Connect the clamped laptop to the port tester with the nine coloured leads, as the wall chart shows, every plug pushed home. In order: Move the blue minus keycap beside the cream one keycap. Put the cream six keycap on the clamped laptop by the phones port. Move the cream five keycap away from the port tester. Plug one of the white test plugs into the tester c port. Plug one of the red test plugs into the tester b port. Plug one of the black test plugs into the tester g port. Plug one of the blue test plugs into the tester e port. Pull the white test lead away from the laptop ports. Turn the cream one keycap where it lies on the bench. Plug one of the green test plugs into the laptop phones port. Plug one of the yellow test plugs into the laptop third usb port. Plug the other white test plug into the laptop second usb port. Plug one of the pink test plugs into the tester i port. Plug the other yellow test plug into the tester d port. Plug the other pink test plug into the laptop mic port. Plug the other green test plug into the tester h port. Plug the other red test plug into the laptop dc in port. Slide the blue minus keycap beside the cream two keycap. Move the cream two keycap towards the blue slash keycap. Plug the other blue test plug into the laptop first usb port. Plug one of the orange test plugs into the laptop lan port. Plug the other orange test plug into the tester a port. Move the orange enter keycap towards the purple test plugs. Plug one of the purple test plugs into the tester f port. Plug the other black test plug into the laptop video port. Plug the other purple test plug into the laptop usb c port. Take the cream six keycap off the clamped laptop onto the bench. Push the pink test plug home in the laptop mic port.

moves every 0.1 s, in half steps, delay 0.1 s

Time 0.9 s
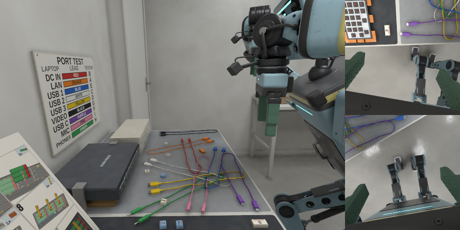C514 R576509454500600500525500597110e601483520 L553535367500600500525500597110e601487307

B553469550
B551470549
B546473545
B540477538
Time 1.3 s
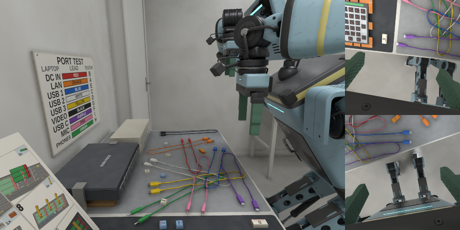C514 R553509459500600500510500600110e569483528 L544535369500600500510500600110e601487317

B532481530
B522486522
B512493513
hold
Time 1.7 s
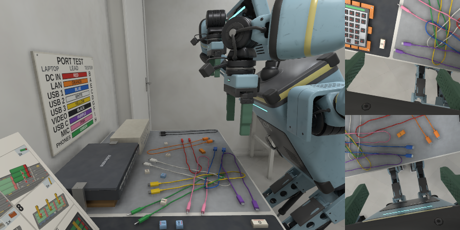C514 R542509460500600500503500600110e553483529 L539535370500600500503500600110e600487321

hold
hold
hold
hold
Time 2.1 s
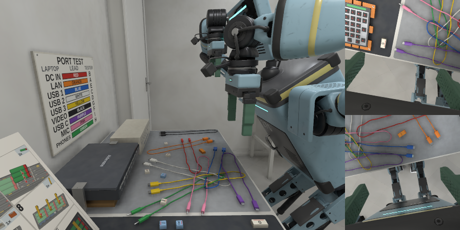C514 R543509459500600500503500600110e553483529 L540535369500600500503500600110e600487321

hold
hold
hold
hold
R485514509500500504500
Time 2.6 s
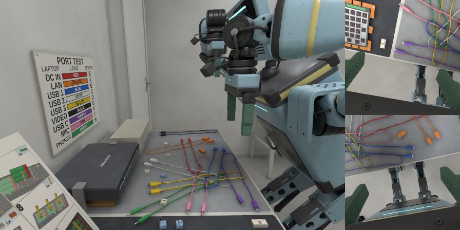C514 R542509459500600500503500600110e553483529 L539535369500600500503500600110e600487321

R471530520499500510500
R454546533501500514500
R443556542501500518500
R437562546501500520500
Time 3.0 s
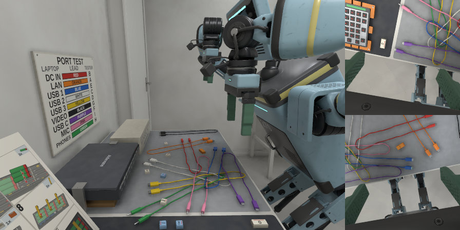C514 R533518466489599500503500600110e551489537 L539535369500600500503500600110e600487321

R437562546501500520500e498534552
R437562544501500520500e501534550
R437560544500500522500e501536548
R437560544500500522500
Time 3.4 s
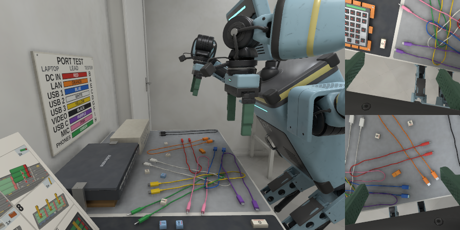C514 R519532476474596501503500600110e550497548 L539535369500600500503500600110e600487321

R439562546501500520500
R439562546501500520500
R437560544498500522500
R437560544498500522500
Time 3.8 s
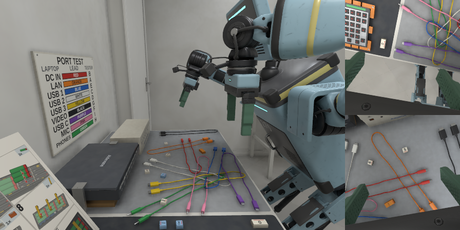C514 R505546486459591501503500600110e551507558 L539535369500600500503500600110e600487321

R439558544501500520500
R443554540501500518500e508536529
R450548535501500516500e508530525
R462538527501500514500e507524519
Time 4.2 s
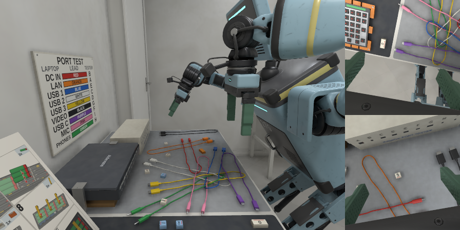C514 R492558495447585501503500600110e552516564 L539535369500600500503500600110e600487321

R473526520499500510500e505518512
R485512511500500506500
R496504504
hold
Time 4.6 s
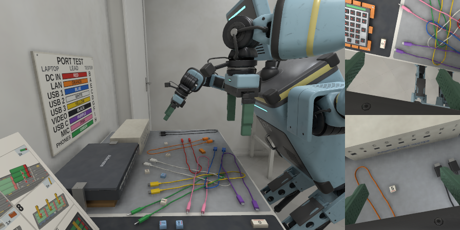C514 R488562498442582501502500600110e553518566 L539535369500600500503500600110e600487321

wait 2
L500500498
L498500494500498502500
L497502490502494502500
L497504484504492502500
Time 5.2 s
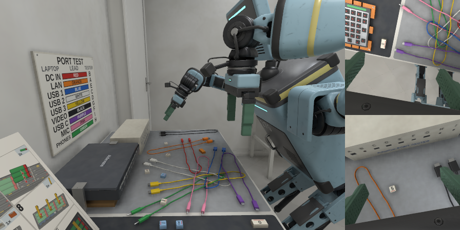C514 R489562498443582502502500600110e553518566 L539535368499600500501500600110e600488320

L496504478504492504500e517514487
L496504472504490506500e521514487
L496506468506486506500e523522484
L494510466508484507500e521530479
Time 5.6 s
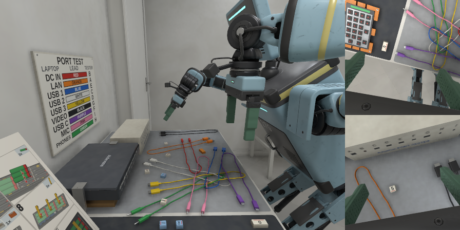C514 R489562498442582501502500600110e553518566 L538536363495600503494497600110e605493317

L492514463508484507500e522534477
L491516461507484509500e522538477
L491520461509482509500e522546475
L490524463512482507500e518552475
